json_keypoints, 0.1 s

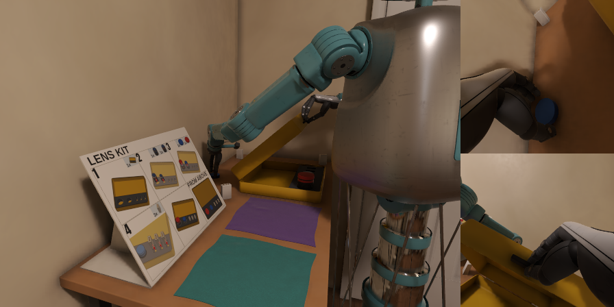R 412 99 279, 6 67 -74, 45 64 62, 2, tips 15 30 124, 20 47 124, 4 48 124. L 605 423 25, 1 9 -100, -99 10 0, 61, tips 15 -9 124, 21 -85 125, 4 -85 125. Base. Camera -576 657 407, 94 -24 -24, -25 -97 0
{"right": {"points": [405.4, 18.9, 368.1, 407.3, 92.0, 272.3, 417.3, 106.3, 285.9], "thumb": [15.2, 30.2, 124.1], "index": [19.7, 46.8, 124.0], "middle": [4.5, 47.9, 123.7]}, "left": {"points": [603.8, 412.7, 144.7, 564.1, 427.3, 25.2, 645.0, 419.0, 25.0], "thumb": [14.6, -8.8, 124.1], "index": [21.1, -85.0, 125.0], "middle": [3.7, -85.2, 125.2]}, "base": [0.0, 0.0, 0.000]}

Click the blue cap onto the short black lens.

{"right": {"points": [406.2, 19.2, 368.1, 407.8, 92.7, 272.8, 416.9, 105.7, 285.0], "thumb": [20.5, 63.0, 109.3], "index": [19.1, 31.9, 116.6], "middle": [4.6, 45.5, 123.7]}, "left": {"points": [603.8, 412.7, 132.7, 563.9, 427.3, 13.2, 645.1, 419.0, 13.0], "thumb": [14.7, -8.6, 124.1], "index": [21.1, -85.2, 124.9], "middle": [3.7, -85.3, 125.3]}}
